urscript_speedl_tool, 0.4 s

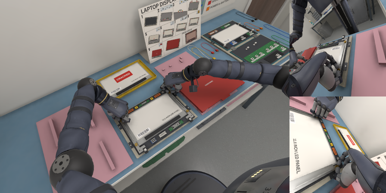R 94 632 468, -6 100 1, -96 -6 27, 0, tips 16 35 105, 18 57 108, 6 45 63, -10 43 56, -22 42 50. L -137 632 314, 6 100 -2, -94 6 34, 1, tips 18 -35 106, 18 -56 108, 7 -45 63, -10 -42 56, -22 -42 51. Base. Camera 634, -4 82 58, 100 5 0

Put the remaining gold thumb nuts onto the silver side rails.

speedl(in_tool([-0.004, -0.001, -0.003, -0.02, -0.04, 0.58]), a=5) # right
rq_move(254) # right
set_thumb([0.000, 0.003, 0.000]) # right
set_index([-0.001, -0.003, -0.001]) # right
set_middle([0.000, 0.000, 0.000]) # right
set_ring([0.000, 0.000, 0.000]) # right
set_little([0.000, 0.000, 0.000]) # right
speedl(in_tool([0.001, -0.002, 0.000, -0.01, 0.02, 0.57]), a=5) # left
rq_move(253) # left
set_thumb([0.000, 0.000, 0.000]) # left
set_index([0.000, 0.000, 0.000]) # left
set_middle([0.000, 0.000, 0.000]) # left
set_ring([0.000, 0.000, 0.000]) # left
set_little([0.000, 0.000, 0.000]) # left
set_base([0.000, 0.000, 0.000])
